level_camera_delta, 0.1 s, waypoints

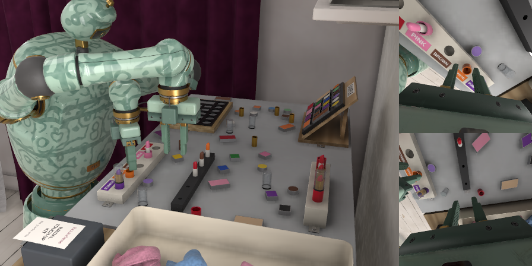R -56 427 916, 1 100 0, 98 -1 -22, 29. L -183 526 1042, 3 100 -1, 29 -1 -96, 34. Base. Camera 590, 0 39 92, 100 0 0

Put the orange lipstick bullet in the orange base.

R501501500500500500500 L570490560500500500500 B500500500
